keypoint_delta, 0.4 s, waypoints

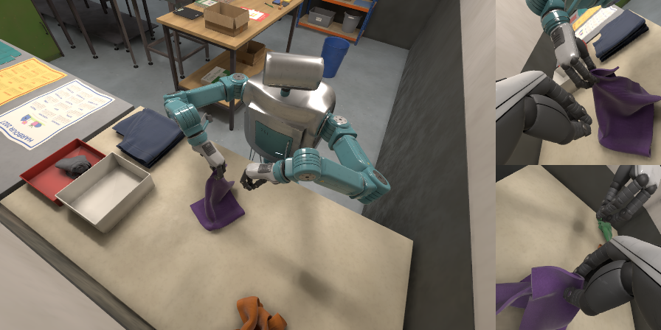R -66 681 491, 2 100 -2, 71 -3 -71, 3, tips 18 41 122, 21 58 124, 4 59 124. L 61 630 409, -13 99 4, 96 14 -25, 0, tips 14 -43 124, 22 -52 125, 4 -52 125. Base. Camera 1684, 6 79 61, 100 -7 0

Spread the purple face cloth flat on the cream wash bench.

R500500500503500497497500503t499512495i499491497m500496498 Lt501497499i499503499m500501500 B500500500
